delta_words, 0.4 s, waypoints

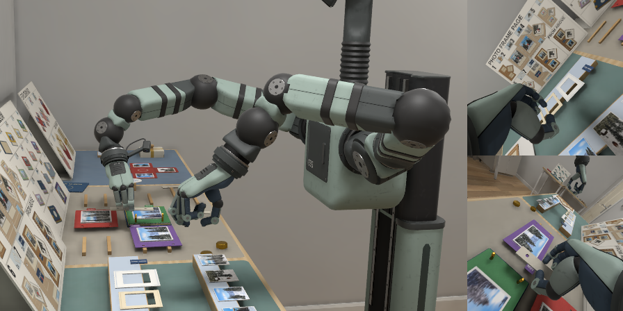R -225 422 1435, 18 98 5, 24 0 -97, 8, tips 15 24 91, 15 52 92, 5 37 56, -9 35 50. L -54 335 1047, -1 100 1, 98 1 22, 9, tips 15 -24 91, 15 -55 92, 5 -37 62, -8 -34 55. Base. Camera 469, 1 19 98, 100 -3 0

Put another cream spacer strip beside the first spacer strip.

R left 2 down 7 near 2 tipaway 0 close 8t500503499i500496498m500500500r500500500 L away 1 close 1t500500500i500500500m500500500r500500500 B500500500
